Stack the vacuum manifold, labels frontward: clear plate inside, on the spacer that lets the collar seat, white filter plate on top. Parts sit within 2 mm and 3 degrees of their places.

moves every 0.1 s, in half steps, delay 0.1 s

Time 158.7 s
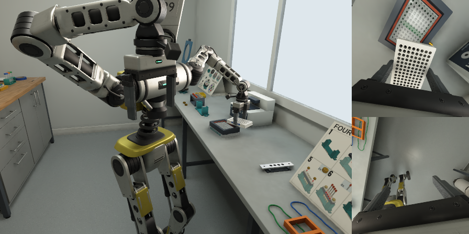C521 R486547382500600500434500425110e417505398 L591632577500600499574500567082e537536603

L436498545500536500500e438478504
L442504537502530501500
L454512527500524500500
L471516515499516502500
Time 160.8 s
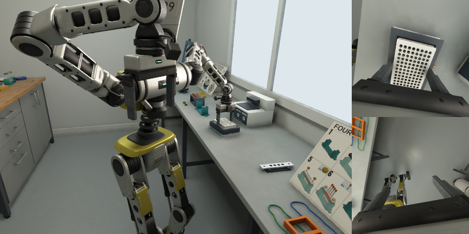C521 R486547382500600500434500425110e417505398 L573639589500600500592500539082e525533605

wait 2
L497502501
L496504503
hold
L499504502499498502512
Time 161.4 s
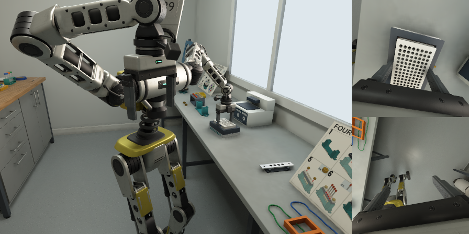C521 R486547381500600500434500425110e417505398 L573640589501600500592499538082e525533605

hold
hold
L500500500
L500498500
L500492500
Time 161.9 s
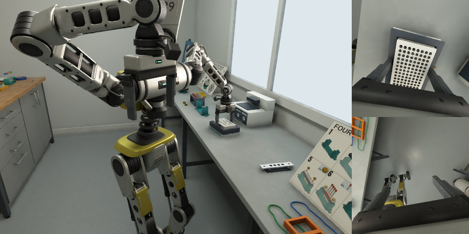C521 R486547382500600500434500425110e417505398 L573640589500600500592500539094e525533605

L500482500e485494499
L500464500e474488499
L500444500e467480495
L498428499e460468492
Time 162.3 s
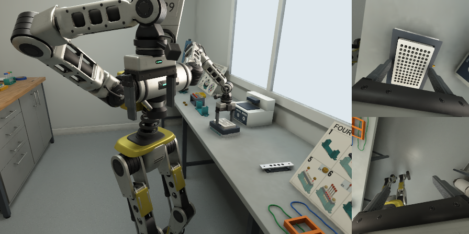C521 R486547382500600500434500425110e417506398 L573636589500600500592500539094e522532605

L500420500e460472490
L500418500
L500426500
L500446500
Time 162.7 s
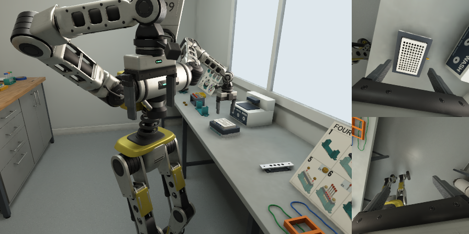C521 R486547382500600500434500425110e417505398 L573619589500600500592500539094e513525602

L500466500
L500484500
L500494500
hold
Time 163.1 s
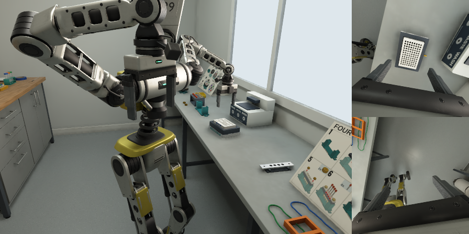C521 R486547382500600500434500425110e417506398 L573610589500600500592500539094e510522601

hold
hold
hold
hold
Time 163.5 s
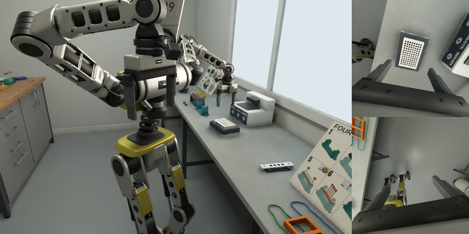C521 R486547382500600500434500425110e417506398 L573610589500600500592500539094e510522601

hold
hold
hold
hold
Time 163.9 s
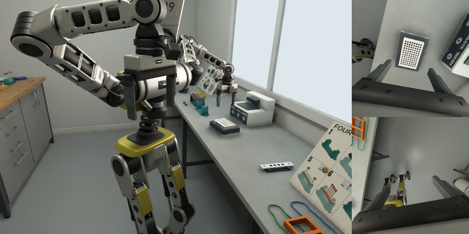C521 R486547382500600500434500425110e417506398 L573610589500600500592500539094e510522601

done
